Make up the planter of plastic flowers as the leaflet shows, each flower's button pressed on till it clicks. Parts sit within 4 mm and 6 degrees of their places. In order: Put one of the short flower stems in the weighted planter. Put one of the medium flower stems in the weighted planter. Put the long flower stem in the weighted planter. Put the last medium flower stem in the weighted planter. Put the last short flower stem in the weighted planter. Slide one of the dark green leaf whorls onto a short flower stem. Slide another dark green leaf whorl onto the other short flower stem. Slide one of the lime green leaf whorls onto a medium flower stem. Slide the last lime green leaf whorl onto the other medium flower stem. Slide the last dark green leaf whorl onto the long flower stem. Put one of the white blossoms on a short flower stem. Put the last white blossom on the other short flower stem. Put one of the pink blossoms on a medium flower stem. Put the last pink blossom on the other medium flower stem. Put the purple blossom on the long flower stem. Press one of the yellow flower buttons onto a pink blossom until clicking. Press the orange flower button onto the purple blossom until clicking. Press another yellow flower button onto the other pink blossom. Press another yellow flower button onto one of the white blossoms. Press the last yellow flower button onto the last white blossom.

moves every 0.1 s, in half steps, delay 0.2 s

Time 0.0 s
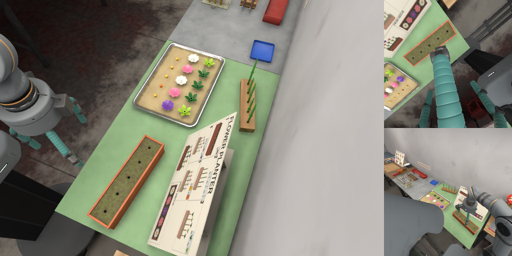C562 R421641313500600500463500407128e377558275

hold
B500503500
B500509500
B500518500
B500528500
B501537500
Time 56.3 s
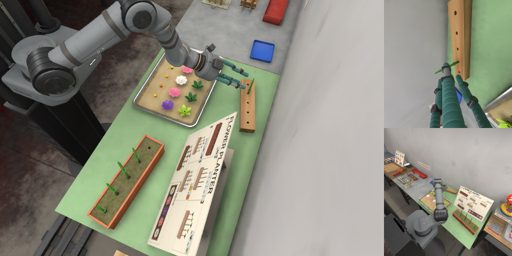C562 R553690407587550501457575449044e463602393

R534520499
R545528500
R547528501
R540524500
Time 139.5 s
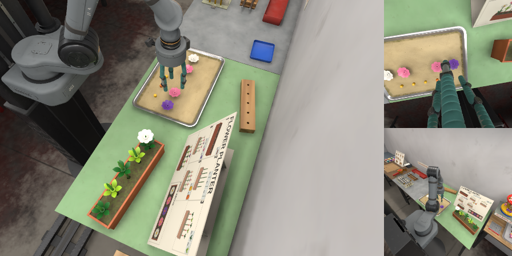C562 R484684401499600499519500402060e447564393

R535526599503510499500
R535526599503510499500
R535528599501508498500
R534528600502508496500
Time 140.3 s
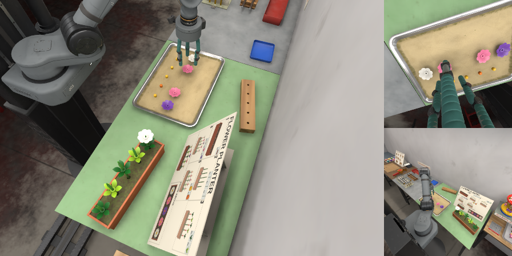C562 R499697444499600499505499400060e463579424

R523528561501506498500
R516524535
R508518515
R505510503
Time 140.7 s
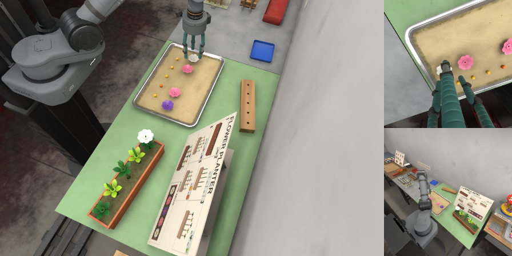C562 R505704461499600499500499400060e467592438

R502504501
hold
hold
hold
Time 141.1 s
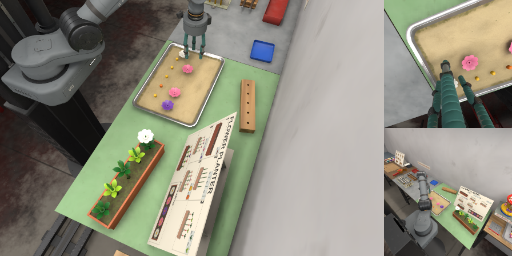C562 R505705462500600500500500400060e468593438

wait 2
R491500504
R478500511
R461500523
R450500533
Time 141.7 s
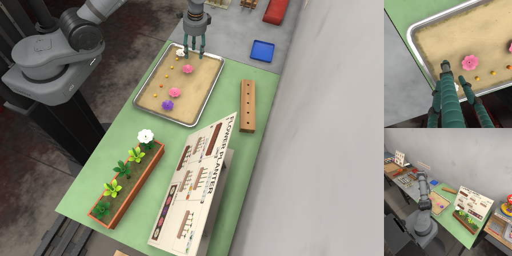C562 R505705462500600500500500400060e467592438

R448500532
R455502526500498500500
R469500518
R481500511
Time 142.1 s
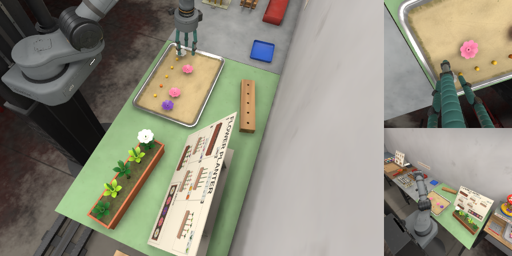C562 R495705468500600500500500400060e462589443

R491500504
R496500503
hold
hold
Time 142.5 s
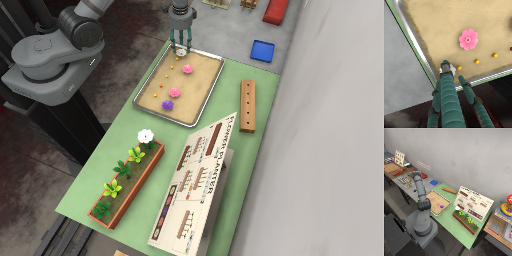C562 R490706470500600500501500400060e460588445

hold
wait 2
R501508498
R501516498
R501524498
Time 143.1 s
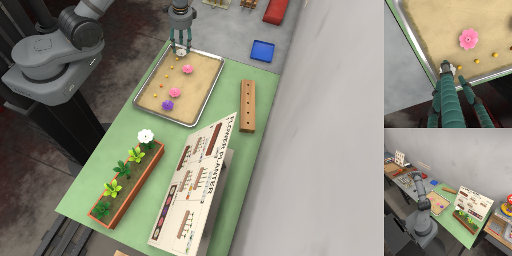C562 R490706471500600500501500400060e460588445

R500528500
R500522500
R500514500
hold
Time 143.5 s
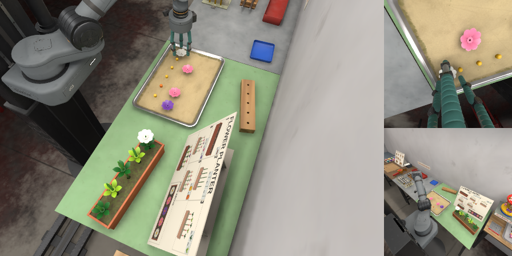C562 R490711470500600500501500400060e461591447

R502506501500500500484
hold
hold
hold
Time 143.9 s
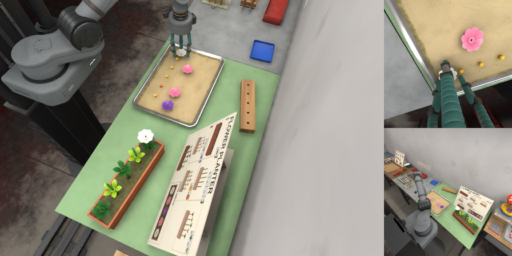C562 R490712470500600501501501400059e462592446

R500502500
hold
R500502500500500500492
hold
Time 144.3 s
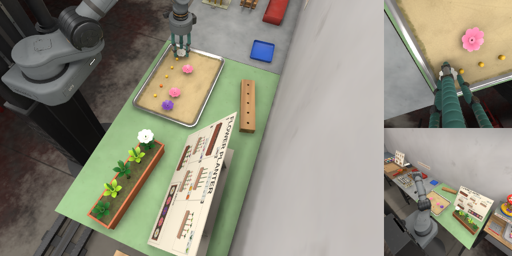C562 R490712470500600501501501400049e462592447

hold
hold
hold
R498488495
R496472487
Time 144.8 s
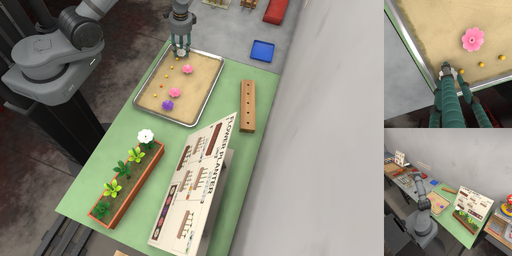C562 R490712470500600501501501400049e462592447

R490454463500502500500
R482448435
R476452411499502502500
R472460400
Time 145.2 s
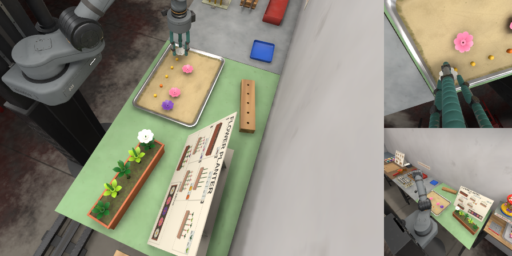C562 R488703463501600501500501400049e459583439

R471464398
R471466398497502501500
R470466397
R470466397498502504500
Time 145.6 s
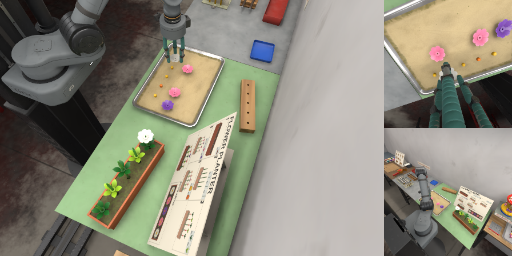C562 R483696444501600501500501400049e455574427

R472466396498502504500
R472466396
R470466397499502502500
R471466398499504502500
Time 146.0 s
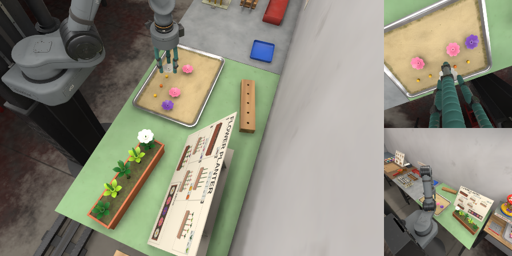C562 R476687418501600501498501400049e446564406

R472466396
R472466396497502501500
R472464396497502501500
R470464397
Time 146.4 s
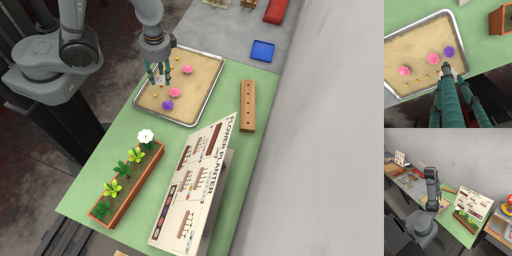C562 R470680396501600501496501400049e434559389

R470466397499502502500
R472466396
R472466396496502503500
R472466396496502503500
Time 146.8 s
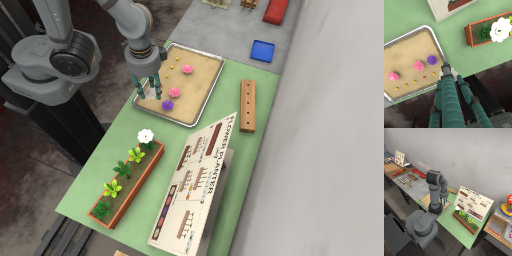C562 R464673377501600501495501400049e423557379

R474464397
R472464396499502502500
R472466396
R472466396498502499500
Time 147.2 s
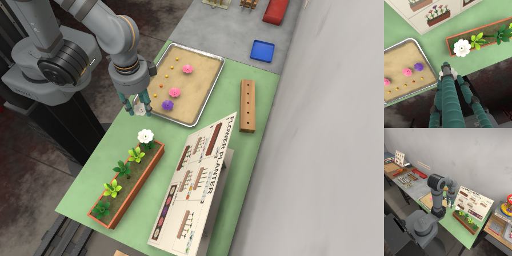C562 R457664352500600501494501400049e411557368

R472468396498504499500
R470470395
R471476393499502502500
R471480393
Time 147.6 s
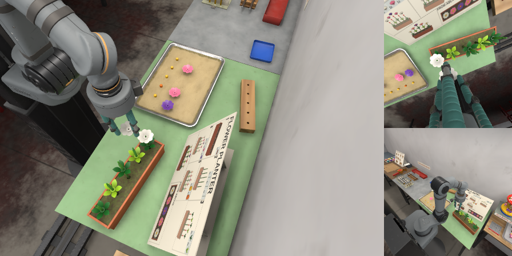C562 R451658332501600501492501400049e407557361

R471490393497502501500
R471498393
R471508393497502501500
R470518392
